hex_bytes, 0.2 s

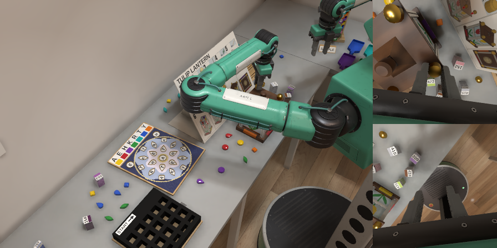R 540 914 1265, 1 100 0, 97 -1 22, 40. L 285 995 1154, 0 100 -1, -17 1 99, 22. Base. Camera 1176, -1 73 68, 100 1 0

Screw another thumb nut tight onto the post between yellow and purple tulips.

800800800800800800A397FF800809801804D26FFE800800800
